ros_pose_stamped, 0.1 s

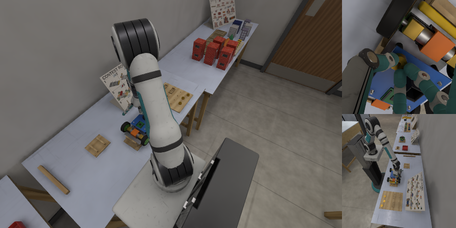R 456 -254 974, 0 0 -100, -94 33 0, 11, tips 0 -14 146, 112 -36 130, 9 11 147, -6 10 145, -113 -37 129. Base. Camera -19 124 1735, 32 -49 -81, -83 -55 0
pose: {position: {x: 0.4557, y: -0.2542, z: 0.9745}, orientation: {x: -0.577, y: 0.816, z: 0.001, w: 0.001}}
gripper: {position: 0.0108}
thumb: {thumb_x: 0.0000, thumb_y: -0.0140, thumb_z: 0.1465}
index: {index_x: 0.1117, index_y: -0.0359, index_z: 0.1304}
middle: {middle_x: 0.0091, middle_y: 0.0112, middle_z: 0.1468}
ring: {ring_x: -0.0056, ring_y: 0.0103, ring_z: 0.1450}
little: {little_x: -0.1130, little_y: -0.0369, little_z: 0.1289}
base: {forward: 0.0000, left: 0.0000, turn_left: 0.000}

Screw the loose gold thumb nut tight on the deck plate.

pose: {position: {x: 0.4558, y: -0.2536, z: 0.9728}, orientation: {x: -0.576, y: 0.818, z: 0.000, w: 0.002}}
gripper: {position: 0.0138}
thumb: {thumb_x: 0.0000, thumb_y: -0.0143, thumb_z: 0.1471}
index: {index_x: 0.1136, index_y: -0.0365, index_z: 0.1292}
middle: {middle_x: 0.0080, middle_y: 0.0112, middle_z: 0.1465}
ring: {ring_x: -0.0124, ring_y: 0.0114, ring_z: 0.1479}
little: {little_x: -0.1135, little_y: -0.0364, little_z: 0.1292}
base: {forward: 0.0001, left: 0.0000, turn_left: 0.000}
